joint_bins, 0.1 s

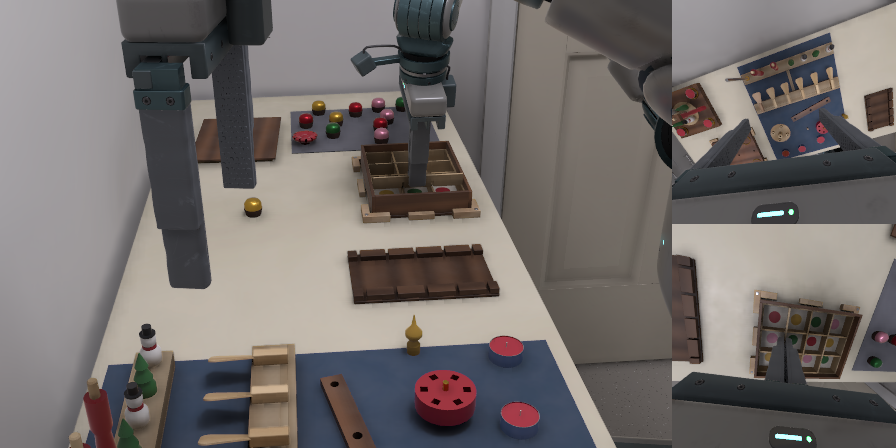R joints 138 33 -123 125 118 -76 65, 460 -193 42, 3 -16 -99, 17 -97 16, 2. L joints 151 36 -138 63 132 -108 13, 583 431 303, 0 0 -100, 0 -100 0, 128. Torso joints 391. Base. Camera 438 911 563, 11 -87 -48, -99 -12 -3

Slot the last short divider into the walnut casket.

128 132 128 129 128 129 127 0 128 128 128 128 128 128 128 255 128 128 128 128
